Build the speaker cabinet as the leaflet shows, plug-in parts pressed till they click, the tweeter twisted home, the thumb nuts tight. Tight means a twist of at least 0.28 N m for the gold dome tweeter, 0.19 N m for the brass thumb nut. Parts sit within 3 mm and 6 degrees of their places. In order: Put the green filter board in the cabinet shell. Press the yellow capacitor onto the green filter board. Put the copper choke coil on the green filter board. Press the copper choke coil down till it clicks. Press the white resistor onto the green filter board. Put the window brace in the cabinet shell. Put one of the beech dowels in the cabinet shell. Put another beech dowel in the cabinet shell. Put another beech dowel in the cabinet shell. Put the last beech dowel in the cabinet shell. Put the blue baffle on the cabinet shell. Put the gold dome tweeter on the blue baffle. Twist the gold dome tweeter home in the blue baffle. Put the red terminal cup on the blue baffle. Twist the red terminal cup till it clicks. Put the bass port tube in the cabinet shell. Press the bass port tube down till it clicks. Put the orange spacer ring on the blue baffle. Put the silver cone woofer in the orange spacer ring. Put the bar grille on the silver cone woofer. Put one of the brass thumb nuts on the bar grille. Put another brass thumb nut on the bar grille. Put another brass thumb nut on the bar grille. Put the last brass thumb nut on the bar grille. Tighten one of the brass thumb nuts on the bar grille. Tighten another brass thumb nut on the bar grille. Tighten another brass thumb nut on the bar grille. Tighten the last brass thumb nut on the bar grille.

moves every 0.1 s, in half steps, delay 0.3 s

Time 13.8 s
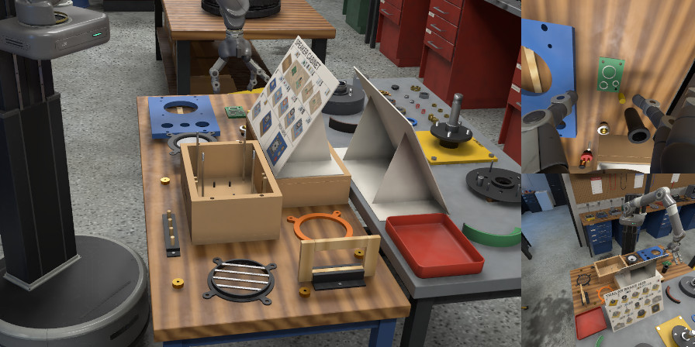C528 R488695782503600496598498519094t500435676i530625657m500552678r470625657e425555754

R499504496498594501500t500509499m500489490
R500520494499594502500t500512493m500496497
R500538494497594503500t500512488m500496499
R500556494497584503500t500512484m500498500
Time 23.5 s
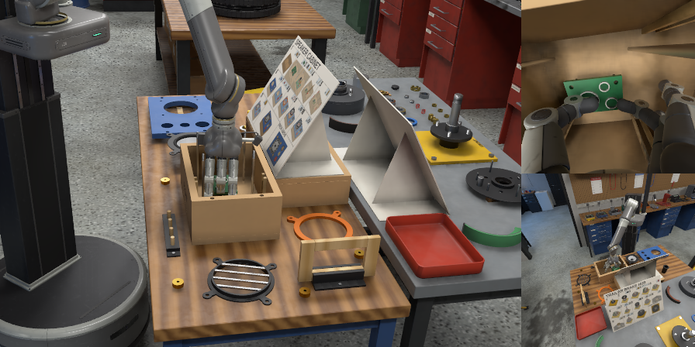C528 R485709626498600499503499400028t500473658i530594677m500524661r470599675e442567677

R500518500m500492497r500498501
R498512501t500506497m500490496
R500506500t500507496m500489495
Rt500508496m500487494
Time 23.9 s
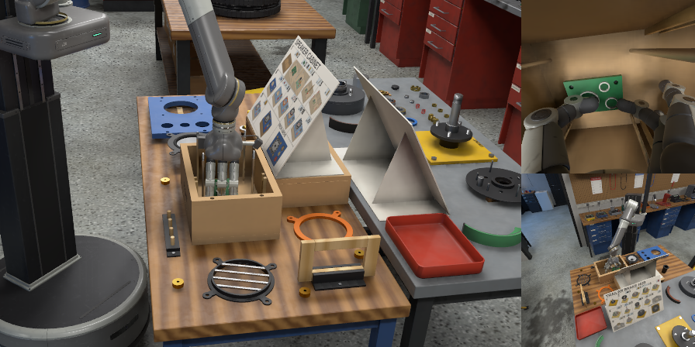C528 R485713626498600498504498400028t500473658i530594676m500524661r470596676e443569677

Rt500509496m500486494
Rt500510495m500485493
hold
hold
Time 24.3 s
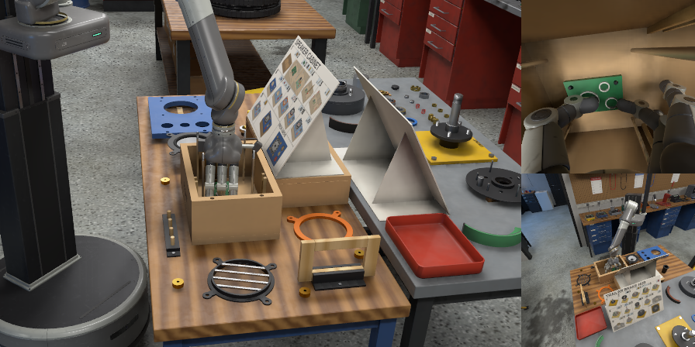C528 R485714626499600498504498400028t500473658i530595676m500524661r470596676e443570677

Rt500505498m500492497
R500500500t500500501m500499500
Rt500498500m500502500
R500498500t500497500m500503500
R500484500t500496499m500505500
R500466500
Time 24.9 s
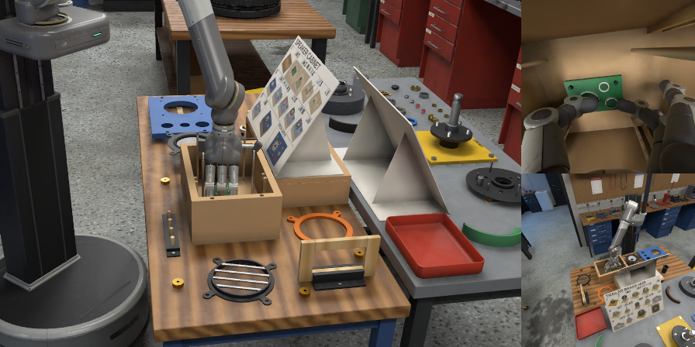C528 R485714626499600498504498400028t500472659i530595676m500524661r470596676e443570677

R500436500i500512494r500512493
R498412501i500517491r500519489
R500396500t500501500i500517490r500523486
R499394498i500516489m500500499r500518488
